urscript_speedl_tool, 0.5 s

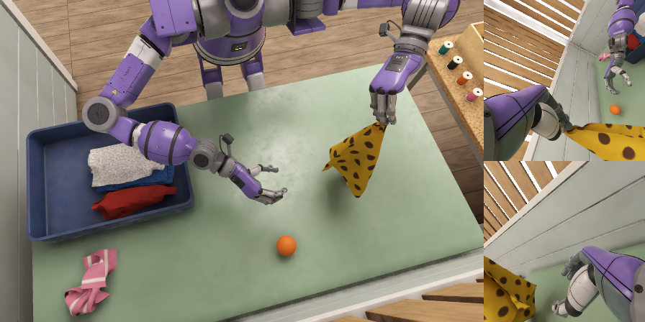R 108 871 286, 88 42 22, 26 -4 -96, 50, tips 15 14 124, 21 79 125, 4 79 126, -12 80 122. L 317 634 358, 14 82 -56, 73 29 61, 0, tips 11 -48 121, 21 -44 123, 2 -51 126, -12 -47 121. Base. Camera 1040, 1 93 37, 100 -1 0

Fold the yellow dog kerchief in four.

speedl(in_tool([0.016, -0.002, 0.055, 0.00, 0.31, 0.07]), a=5) # right
rq_move(123) # right
set_thumb([0.000, 0.000, 0.000]) # right
set_index([0.000, 0.000, 0.000]) # right
set_middle([0.000, 0.000, 0.000]) # right
set_ring([0.000, 0.000, 0.000]) # right
speedl(in_tool([0.000, 0.000, 0.000, 0.00, 0.00, 0.00]), a=5) # left
rq_move(255) # left
set_thumb([0.000, 0.000, 0.000]) # left
set_index([0.000, 0.000, 0.000]) # left
set_middle([0.000, 0.000, 0.000]) # left
set_ring([0.000, 0.000, 0.000]) # left
set_base([0.000, 0.000, 0.000])
